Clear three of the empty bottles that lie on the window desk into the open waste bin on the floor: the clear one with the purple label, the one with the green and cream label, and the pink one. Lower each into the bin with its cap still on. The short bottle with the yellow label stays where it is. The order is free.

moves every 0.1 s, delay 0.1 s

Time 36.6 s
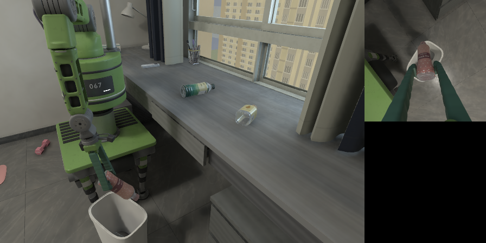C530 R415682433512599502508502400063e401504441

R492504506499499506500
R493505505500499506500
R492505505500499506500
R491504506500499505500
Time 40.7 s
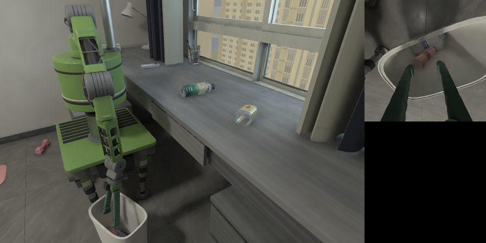C530 R404755439483597481566496425088e415578462

hold
hold
hold
hold
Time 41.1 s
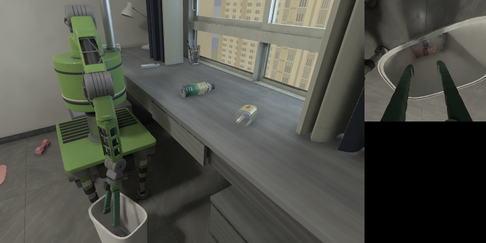C530 R404755439483597481566496425088e415578462

hold
R503494502502501499500
R507487505505501498500
R511480508508502496500
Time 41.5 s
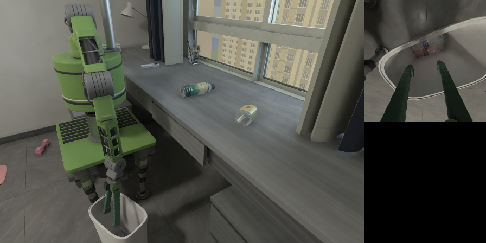C530 R404754440484597482565497424088e415577461

R514473511510503494500
R519465514512504491500
R522458519514505489500
R523454521514504487500
